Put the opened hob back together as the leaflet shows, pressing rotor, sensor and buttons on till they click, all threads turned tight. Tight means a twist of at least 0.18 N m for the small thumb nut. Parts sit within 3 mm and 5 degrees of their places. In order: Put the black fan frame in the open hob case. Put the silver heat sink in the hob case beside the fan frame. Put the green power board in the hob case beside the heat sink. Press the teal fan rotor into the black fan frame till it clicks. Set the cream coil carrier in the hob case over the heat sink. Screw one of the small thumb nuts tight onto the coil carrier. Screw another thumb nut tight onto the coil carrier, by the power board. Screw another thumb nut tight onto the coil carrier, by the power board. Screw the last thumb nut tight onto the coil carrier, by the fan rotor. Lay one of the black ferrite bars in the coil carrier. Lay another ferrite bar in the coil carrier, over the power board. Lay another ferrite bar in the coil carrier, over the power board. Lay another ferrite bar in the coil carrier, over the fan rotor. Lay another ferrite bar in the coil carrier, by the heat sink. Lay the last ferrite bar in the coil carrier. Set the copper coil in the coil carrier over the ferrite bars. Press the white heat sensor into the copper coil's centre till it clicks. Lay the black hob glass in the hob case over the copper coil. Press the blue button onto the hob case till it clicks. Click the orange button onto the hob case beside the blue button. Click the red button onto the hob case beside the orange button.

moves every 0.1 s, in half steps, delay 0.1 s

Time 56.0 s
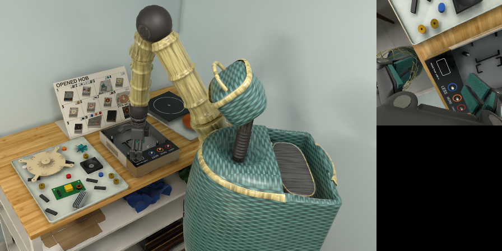C535 R467774587500600500503500600112e479607538

B500500428
B500500425
B500500424
B500500427
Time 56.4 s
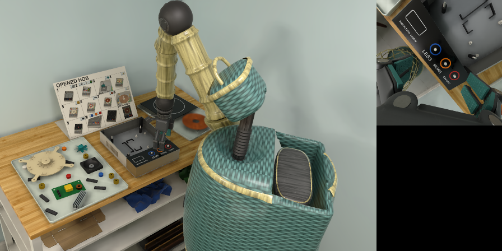C535 R495774606499600500525500597112e496607556

B500500432
B500500439
B500500448
B500500458
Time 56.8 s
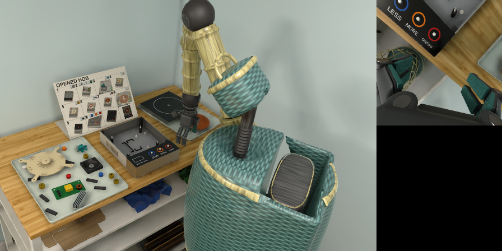C535 R523774618499600500544501590112e515607569

B500500470
R496498498 B500500482
hold
R496500498
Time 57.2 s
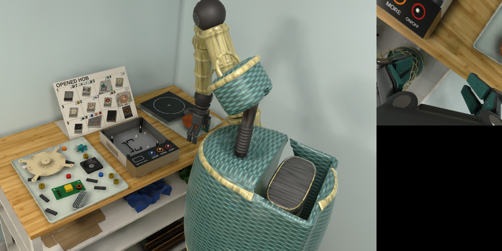C535 R534774621499600500551501586112e525607574

R497500499
hold
hold
hold
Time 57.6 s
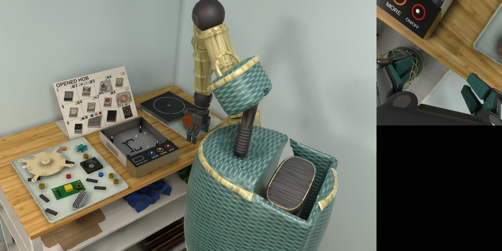C535 R534774621499600500551500586112e524607573

E496499
E478496
E454491
E436488
E439488
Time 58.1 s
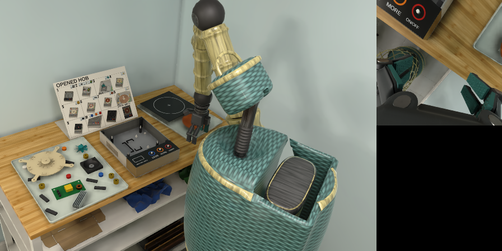C535 R534774621499600500551500586112e524607573

E460492
hold
hold
hold
